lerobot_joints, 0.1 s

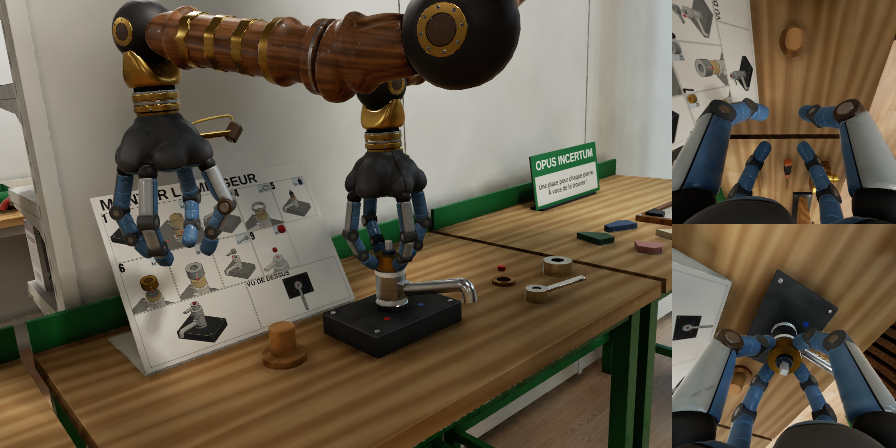R joints 18 51 -115 83 51 -66 -76, 495 54 131, 0 0 -100, -94 35 0, 42, tips 0 -30 178, 31 0 179, 0 32 179, -31 0 179. L joints 13 9 4 92 -1 -101 23, 589 387 219, 0 0 -100, -77 -64 0, 65, tips 0 43 179, 43 0 178, 0 -42 179, -43 0 179. Torso joints 721. Base. Camera -145 758 427, 72 -66 -24, -69 -72 -7
{"right_j1.pos": 17.7, "right_j2.pos": 51.3, "right_j3.pos": -114.9, "right_j4.pos": 83.1, "right_j5.pos": 50.6, "right_j6.pos": -66.1, "right_j7.pos": -76.5, "right_grip.pos": 22, "right_thumb_x.pos": 0.0, "right_thumb_y.pos": -30.2, "right_thumb_z.pos": 178.4, "right_index_x.pos": 30.8, "right_index_y.pos": -0.2, "right_index_z.pos": 178.6, "right_middle_x.pos": 0.0, "right_middle_y.pos": 31.8, "right_middle_z.pos": 178.6, "right_ring_x.pos": -31.1, "right_ring_y.pos": 0.1, "right_ring_z.pos": 178.7, "left_j1.pos": 12.9, "left_j2.pos": 9.2, "left_j3.pos": 3.7, "left_j4.pos": 92.1, "left_j5.pos": -0.5, "left_j6.pos": -101.3, "left_j7.pos": 23.0, "left_grip.pos": 33, "left_thumb_x.pos": 0.0, "left_thumb_y.pos": 42.6, "left_thumb_z.pos": 179.2, "left_index_x.pos": 42.9, "left_index_y.pos": 0.4, "left_index_z.pos": 178.5, "left_middle_x.pos": 0.1, "left_middle_y.pos": -42.4, "left_middle_z.pos": 178.9, "left_ring_x.pos": -43.1, "left_ring_y.pos": 0.2, "left_ring_z.pos": 178.8, "t1.pos": 720.7, "forward.pos": 0.0, "left.pos": 0.0, "turn_left.pos": 0.0}

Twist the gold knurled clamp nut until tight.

{"right_j1.pos": 20.4, "right_j2.pos": 46.4, "right_j3.pos": -110.4, "right_j4.pos": 83.2, "right_j5.pos": 45.7, "right_j6.pos": -70.5, "right_j7.pos": -55.8, "right_grip.pos": 14, "right_thumb_x.pos": 0.0, "right_thumb_y.pos": -16.5, "right_thumb_z.pos": 172.5, "right_index_x.pos": 11.1, "right_index_y.pos": 0.6, "right_index_z.pos": 168.9, "right_middle_x.pos": 0.0, "right_middle_y.pos": 11.9, "right_middle_z.pos": 168.8, "right_ring_x.pos": -10.3, "right_ring_y.pos": -0.8, "right_ring_z.pos": 168.8, "left_j1.pos": 12.9, "left_j2.pos": 9.2, "left_j3.pos": 3.7, "left_j4.pos": 92.1, "left_j5.pos": -0.5, "left_j6.pos": -101.3, "left_j7.pos": 23.0, "left_grip.pos": 33, "left_thumb_x.pos": 0.0, "left_thumb_y.pos": 42.6, "left_thumb_z.pos": 179.2, "left_index_x.pos": 43.0, "left_index_y.pos": 0.4, "left_index_z.pos": 178.4, "left_middle_x.pos": 0.2, "left_middle_y.pos": -42.6, "left_middle_z.pos": 178.9, "left_ring_x.pos": -43.2, "left_ring_y.pos": -0.3, "left_ring_z.pos": 178.9, "t1.pos": 720.9, "forward.pos": 0.0, "left.pos": 0.0, "turn_left.pos": 0.0}
